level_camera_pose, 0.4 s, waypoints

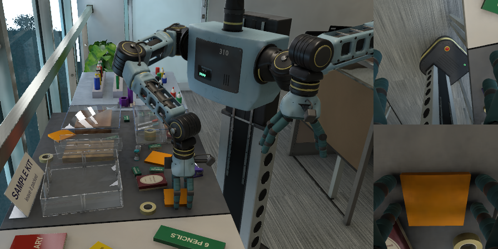R 10 634 871, 0 100 0, 9 0 -100, 84, tips 19 -50 131, 19 51 131, -19 51 131, -19 -51 131. L 261 388 729, 0 100 0, -100 0 7, 112, tips 19 66 131, 19 -66 131, -19 -66 131, -19 66 131. Base. Camera 1451, 2 42 91, 100 -4 0
R502658468500600500509500400084t500500500i500500500m500500500r500500500 L565597432500600500400500507112t500500500i500500500m500500500r500500500 B500500500

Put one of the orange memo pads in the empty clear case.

R502660468499600500509500400084t500502500i500498500m500498500r500502500
